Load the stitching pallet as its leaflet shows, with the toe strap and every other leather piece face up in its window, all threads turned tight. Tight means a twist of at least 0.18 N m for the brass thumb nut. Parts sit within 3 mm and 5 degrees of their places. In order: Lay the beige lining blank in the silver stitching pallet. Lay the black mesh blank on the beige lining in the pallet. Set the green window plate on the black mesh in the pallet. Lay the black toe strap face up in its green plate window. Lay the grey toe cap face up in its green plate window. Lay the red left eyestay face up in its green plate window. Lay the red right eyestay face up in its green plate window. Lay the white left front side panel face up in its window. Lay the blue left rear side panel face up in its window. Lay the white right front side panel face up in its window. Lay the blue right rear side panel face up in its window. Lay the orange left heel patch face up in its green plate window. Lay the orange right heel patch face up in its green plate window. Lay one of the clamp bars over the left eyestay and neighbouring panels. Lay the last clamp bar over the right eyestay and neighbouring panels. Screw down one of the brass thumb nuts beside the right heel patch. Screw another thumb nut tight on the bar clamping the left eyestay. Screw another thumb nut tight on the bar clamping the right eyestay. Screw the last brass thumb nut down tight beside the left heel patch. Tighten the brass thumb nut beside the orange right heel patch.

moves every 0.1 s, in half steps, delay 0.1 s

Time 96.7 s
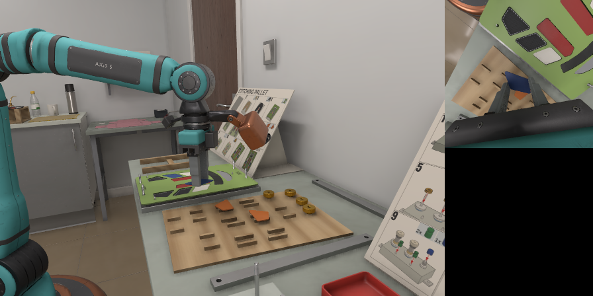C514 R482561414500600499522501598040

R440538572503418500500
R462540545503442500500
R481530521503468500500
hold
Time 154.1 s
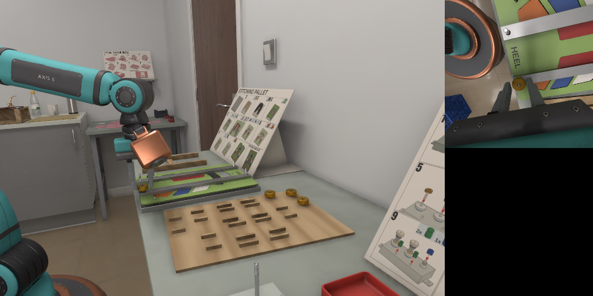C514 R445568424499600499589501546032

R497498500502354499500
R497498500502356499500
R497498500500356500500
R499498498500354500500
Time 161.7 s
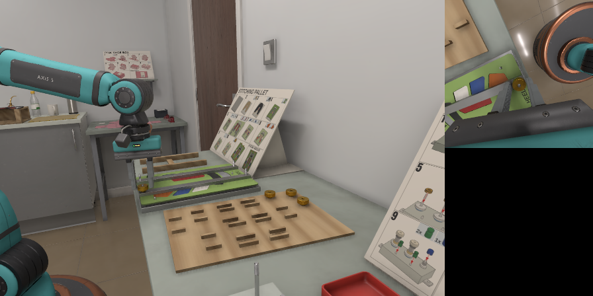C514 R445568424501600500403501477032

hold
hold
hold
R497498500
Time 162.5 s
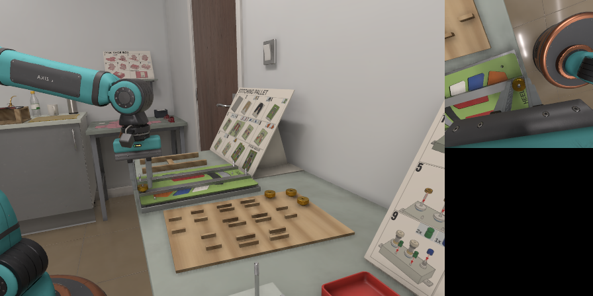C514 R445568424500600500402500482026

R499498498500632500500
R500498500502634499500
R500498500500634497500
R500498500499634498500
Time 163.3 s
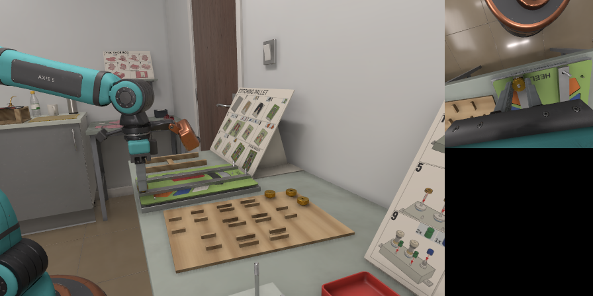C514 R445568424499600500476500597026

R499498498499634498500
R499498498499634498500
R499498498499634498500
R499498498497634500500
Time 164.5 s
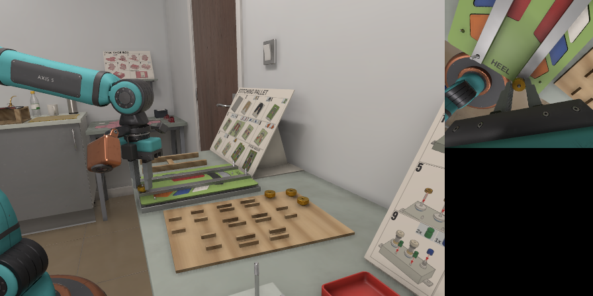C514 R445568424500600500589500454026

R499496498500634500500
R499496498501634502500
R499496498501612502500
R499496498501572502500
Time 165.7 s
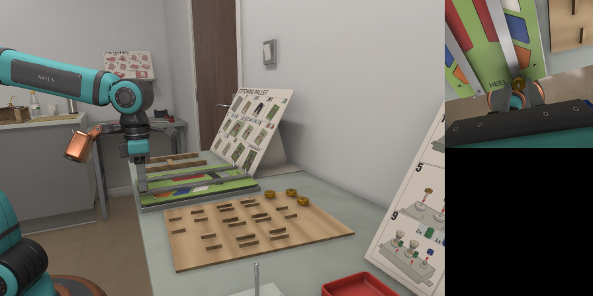C514 R445568424499600501538501408032

R499498498499356498500
R499498498499354498500
R497498500502354499500
R497498500500354500500
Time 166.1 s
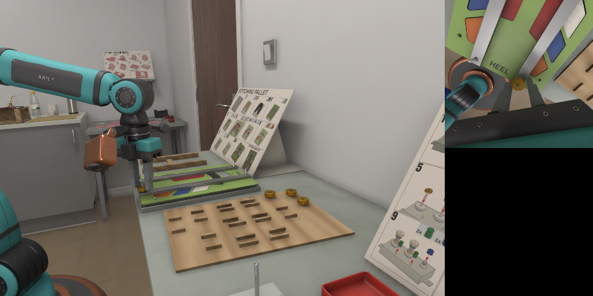C514 R445568424499600500594501465032

R497498500500356500500
R497498500499356498500
R499498498502356499500
R499498498502354499500
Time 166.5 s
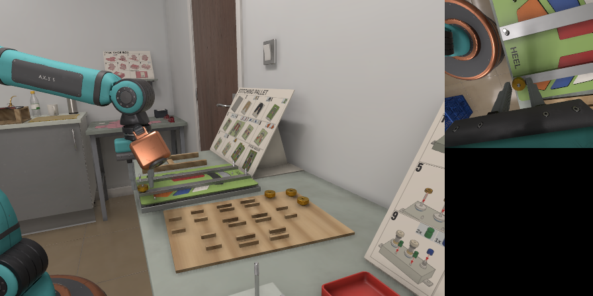C514 R445568424499600499589501545032

R499498498502354499500
R497498500502354499500
R497498500502356499500
R497498500500356500500
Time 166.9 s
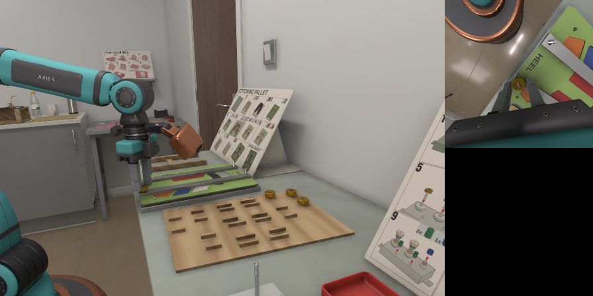C514 R445568424499600500527501596032

R499498498500356500500
R499498498500356500500
R499498498502354499500
R497498500503354500500
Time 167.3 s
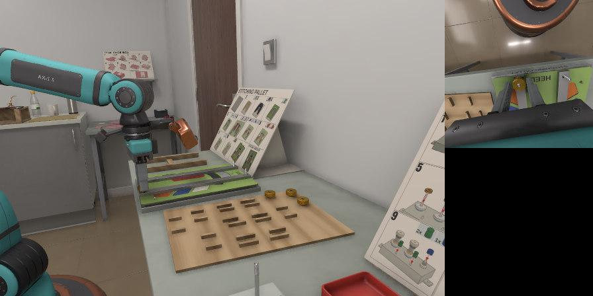C514 R445568424500600499448501585032

R497498500501354502500
R498498501500362500500
R500498500500402500500
R500498500500446500500
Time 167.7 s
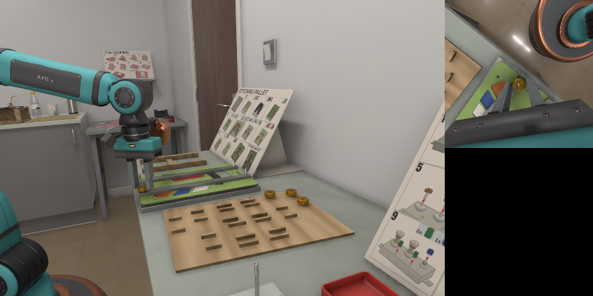C514 R445568424501600500402501522032

R499498498
hold
hold
hold
R497498500500546500489
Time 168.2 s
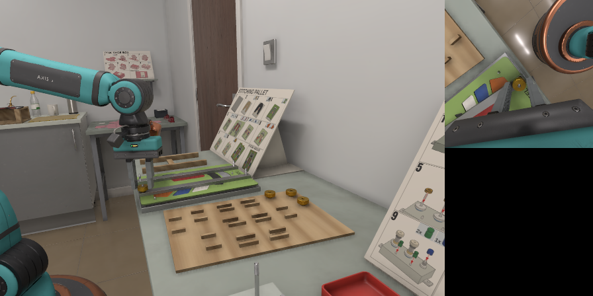C514 R445568424501600500400501507032

R497498500500592500500
R497498500500628500500
R500498500500640500500
R500498500502644499500
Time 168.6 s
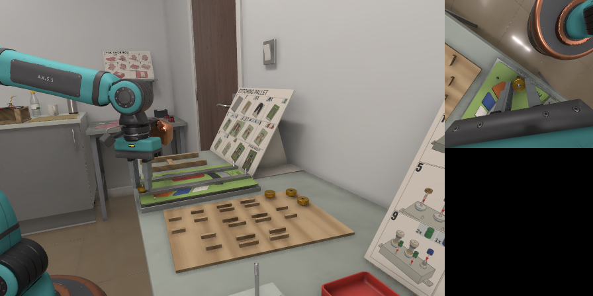C514 R445568424500600499410500544026

R500498500500646497500
R500498500499646498500
R500498500499646498500
R500498500499644498500
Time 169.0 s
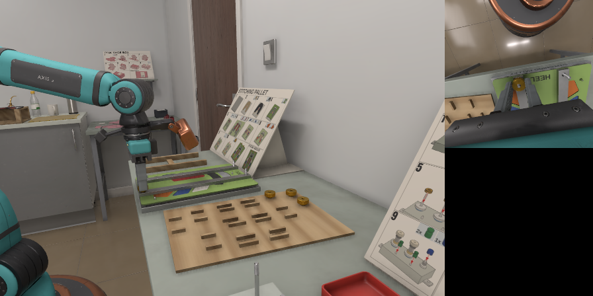C514 R445568424499600500471500596026

R499498498499644498500
R499498498499644498500
R499498498499646498500
R499498498497646500500
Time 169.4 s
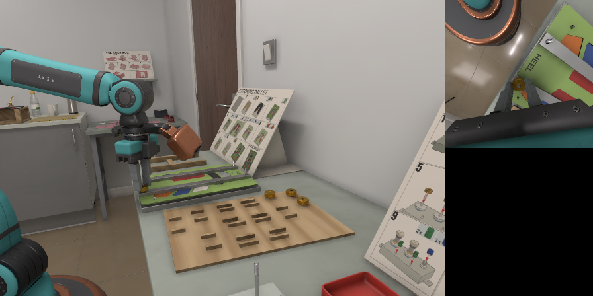C514 R445568424500600500551500586026

R499498498498646501500
R499498498498644501500
R499498498498644501500
R499498498498644501500
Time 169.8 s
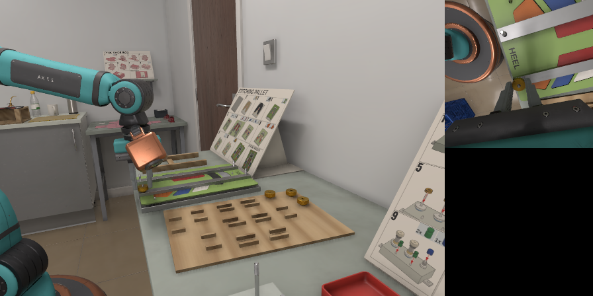C514 R445568424500600500598500521026

R499498498500646500500
R499498498500646500500
R499498498500646500500
R499498498501644502500
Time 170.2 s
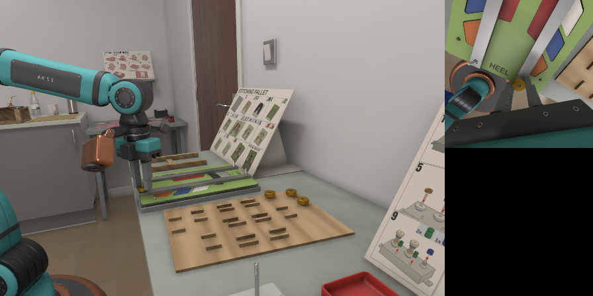C514 R445568424500600500582500442026

R499498498501638502500
R499498498501600502500
hold
hold
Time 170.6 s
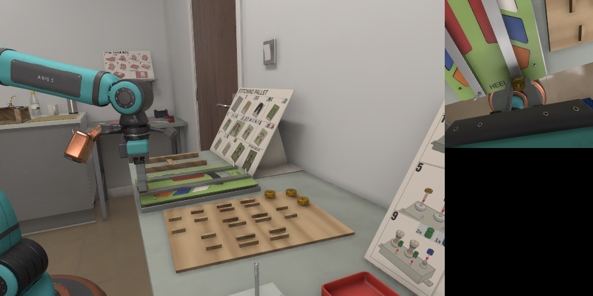C514 R445568424500600500519500402026

hold
hold
hold
R497498500500500500510
hold
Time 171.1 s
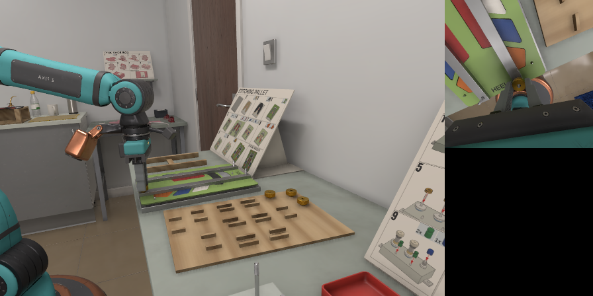C514 R445568424500600501511501401026

hold
hold
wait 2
R499482498499500498500
R506466498499498498500
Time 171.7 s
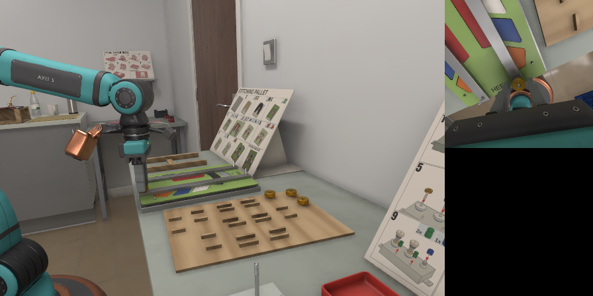C514 R445568424500600500511501401036

R533450493499484498500
R568448488500470500500
R603458483500458500500
R624474481500454500500
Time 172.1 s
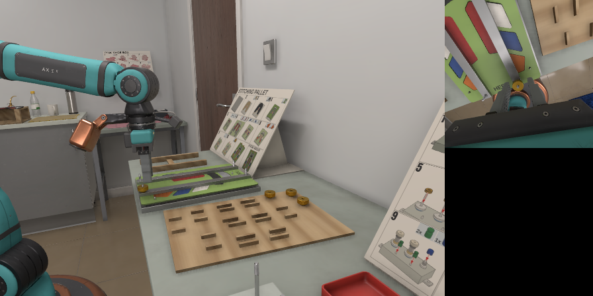C514 R451561423500600500521500402036

R633486479500452500500
R636494479502450499500
R637496478500450497500
R637498478500450497500
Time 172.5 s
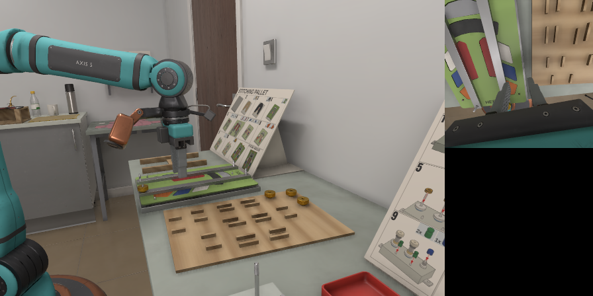C514 R473559419499600500547501412036

R636498479499450498500
R636498479499450498500
R636498479499452498500
R636498479500452497500
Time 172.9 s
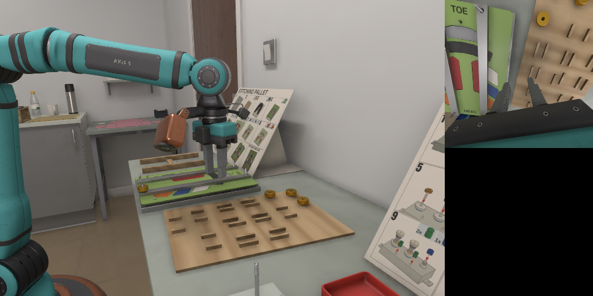C514 R496559416499600500570501428036

R636498479500452497500
R636500479500450497500
R636502479499450498500
R634508478500450500500
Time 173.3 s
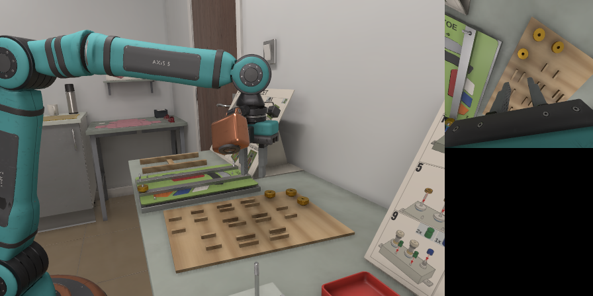C514 R518559412500600500587500451036

R628520480500452500500
R618532480500454497500
R585540487500464497500
R551540492500474497500
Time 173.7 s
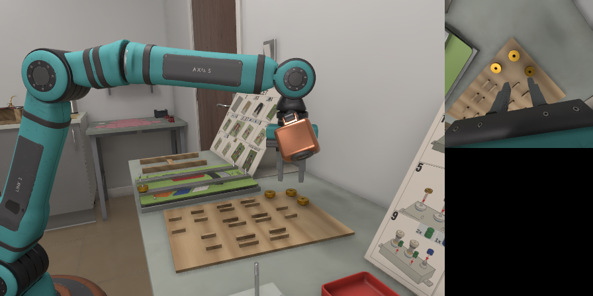C514 R539563409499600500597501476036

R520528496
hold
R500504500
hold
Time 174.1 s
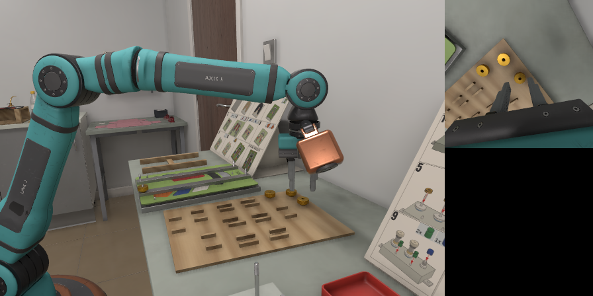C514 R544567408500600500599500484036

hold
hold
R500512500
R501526502
R501534502
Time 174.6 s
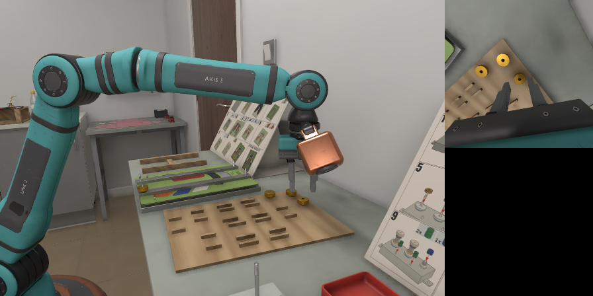C514 R544569408500600500599500484036

R500530500
R497520500
R497512500
hold
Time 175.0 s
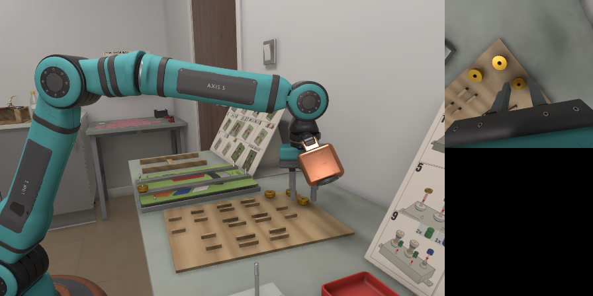C514 R544574408500600500599500484036

hold
hold
hold
R497498500500498500485
hold
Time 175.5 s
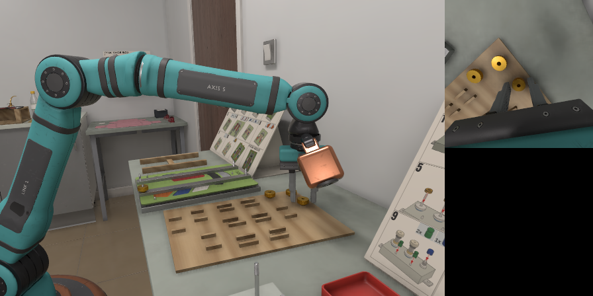C514 R545574408500600500599500484036

hold
hold
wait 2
R497482500
R495466504500496500500
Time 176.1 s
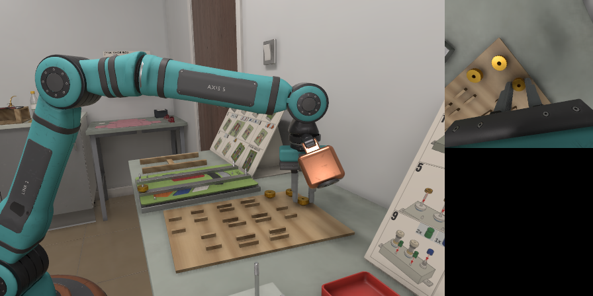C514 R544574408500600500599500485026

R483442517500486500500
R468428534500472500500
R449432555500462500500
R436446570500458500500
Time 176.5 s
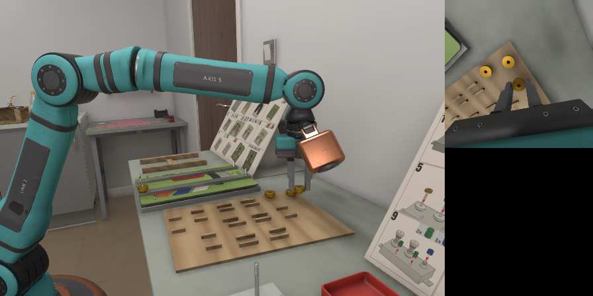C514 R542566411500600500600500494026

R425466582500456500500
R422480588500456500500
R419488590500456500500
R419492590502456499500
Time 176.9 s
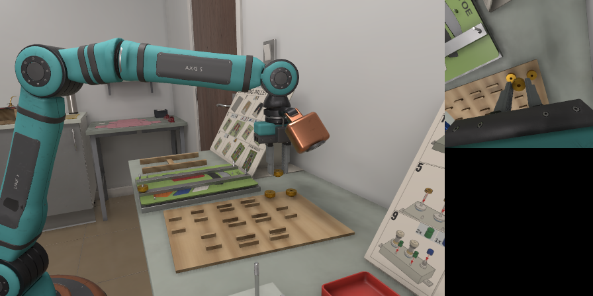C514 R530561424500600500598500519026

R420494592502456499500
R424496593500456500500
R429498597501456502500
R433498601501456502500
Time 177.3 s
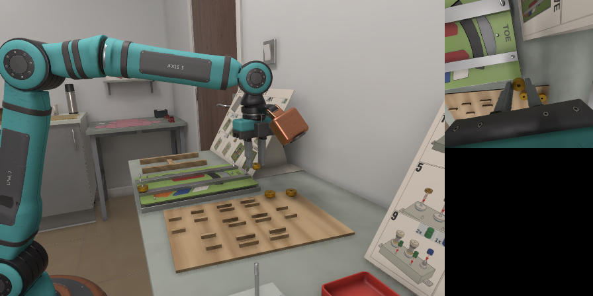C514 R518560439500600500590500543026

R440498604501456502500
R445498607502456499500
R457498608502456499500
R465500606502458499500
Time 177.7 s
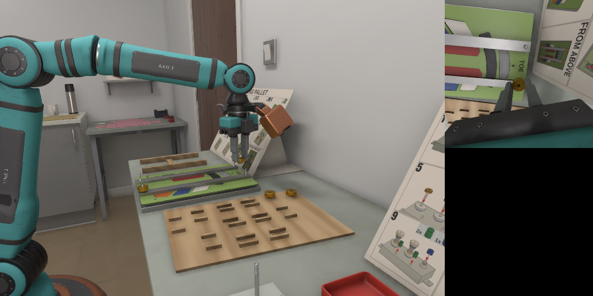C514 R509561456500600500577500564026

R477498589500466500500
R488500567501478502500
R493498539501488502500
hold
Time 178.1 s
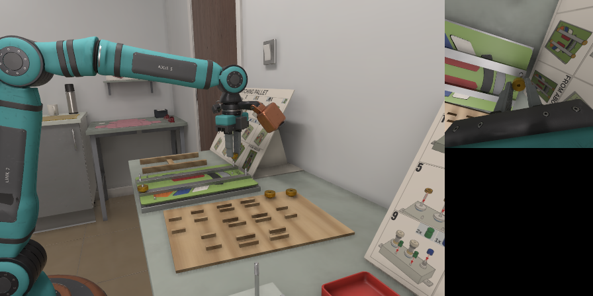C514 R506561470500600500564500577026

hold
hold
hold
R497500503
R497504503
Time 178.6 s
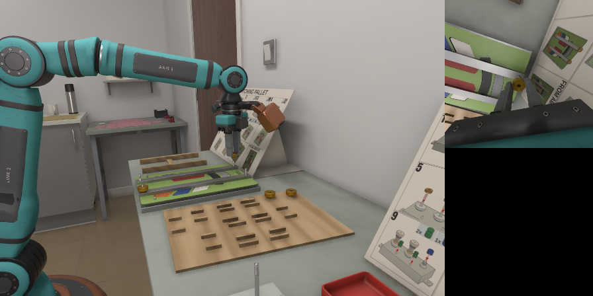C514 R506561472499600500562500578026

R497510503
R497512500
R497516500
R497518500
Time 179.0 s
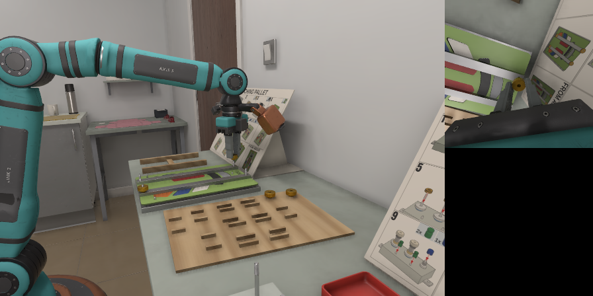C514 R506563472499600500562500578026

R497520500
R497518500
R497512500
R497506500499508498500
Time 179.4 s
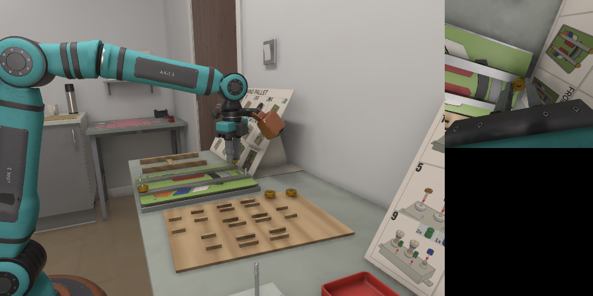C514 R505567472499600500563500578026

R497500500499544498500
R498498501500588500500
R498498501500622500500
R497498500500638500500
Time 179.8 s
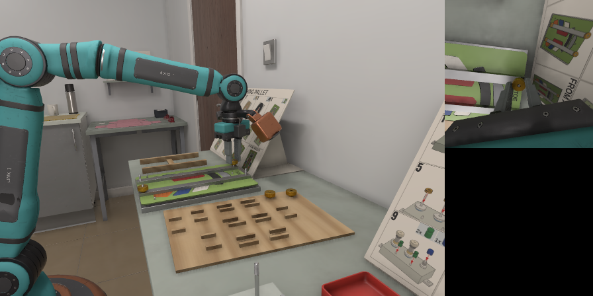C514 R506567472500600500582500557026

R497498500500642500500
R497498500500642500500
R497498500500642500500
R497498500500644500500
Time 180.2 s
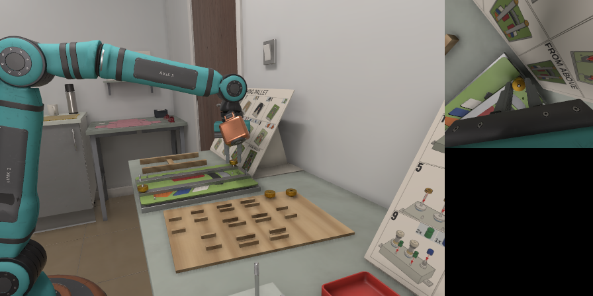C514 R506567472500600501598500480026

R496498501500644500500
R496498501500636500500
R496498501501598502500
R496498501501554502500
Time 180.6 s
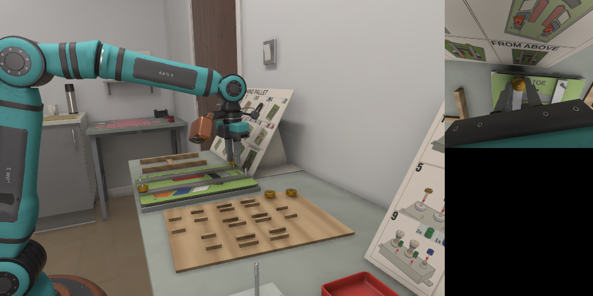C514 R506567472501600500555499416026

hold
hold
hold
hold
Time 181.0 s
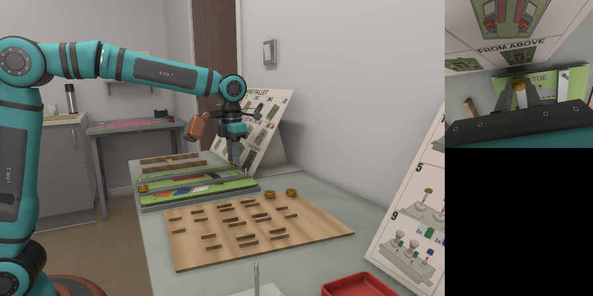C514 R506567472501600500541500409026

R496498501501454502510
R496498501498410501506
R497498500500374500500
R498498501500362500500
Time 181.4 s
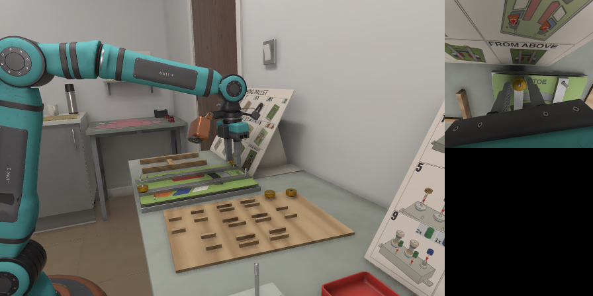C514 R505568472500600500565500424032

R497496500500358500500
R497496500500358500500
R497496500499358498500
R497496500499358498500
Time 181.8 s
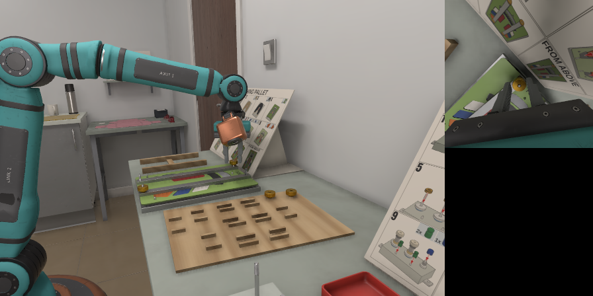C514 R505567472499600501600501494032

R498496501499358498500
R497496500502366499500
R497498500502404499500
R497498500502446499500
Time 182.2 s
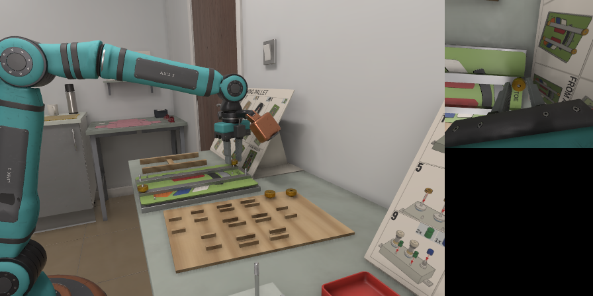C514 R506567472499600500575500566032

hold
hold
hold
hold
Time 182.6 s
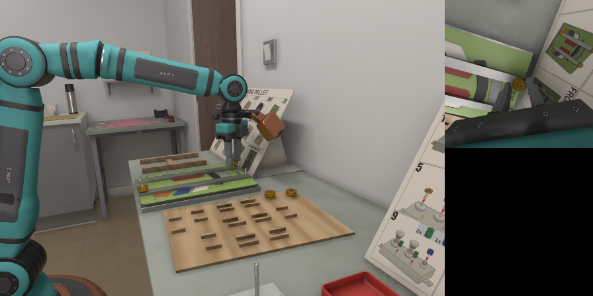C514 R506568472500600500564500577032

R497496500500546500489
R497496500500590500500
R498496501500626500500
R498496501500638500500
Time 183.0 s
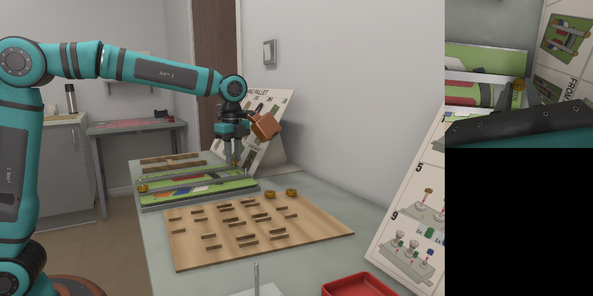C514 R506568472500600501583500556026

R497496500500642500500
R497496500498642501500
R497496500498642501500
R497496500498642501500
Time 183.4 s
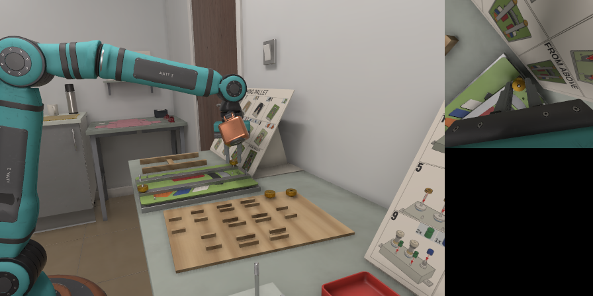C514 R506568472501600500598500479026

R497496500501642502500
R497496500501636502500
R497496500501598502500
R497496500500554500500
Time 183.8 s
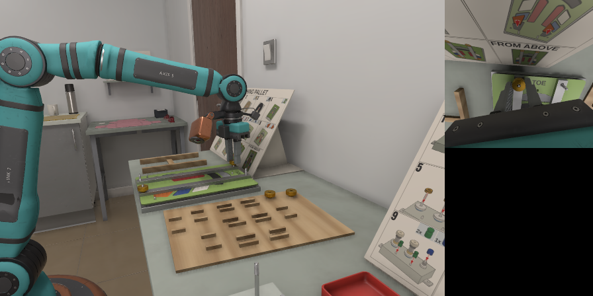C514 R506568472501600500554500416026

hold
hold
hold
hold
R497496500500456500510
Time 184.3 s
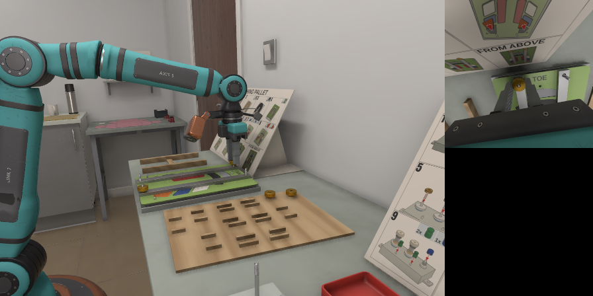C514 R506568472500600500541500409026

R497496500500412500506
R497496500500376500500
R498498501500362500500
R498498501500358500500
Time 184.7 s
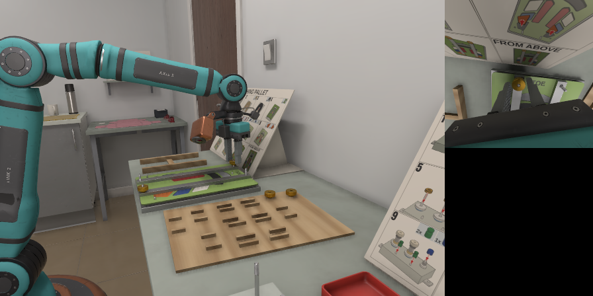C514 R506567472500600500572500430032

R497498503500358500500
R496496501500358500500
R497496500499358498500
R497496500500358497500
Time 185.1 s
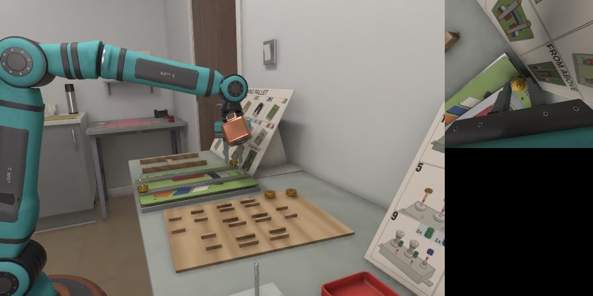C514 R506568472499600500600501504032

R497496500502366499500
R497496500502402499500
hold
hold
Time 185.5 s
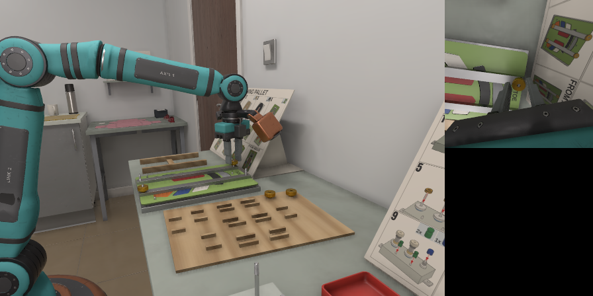C514 R506567472499600500571500571032

hold
hold
hold
R497498500500544500489
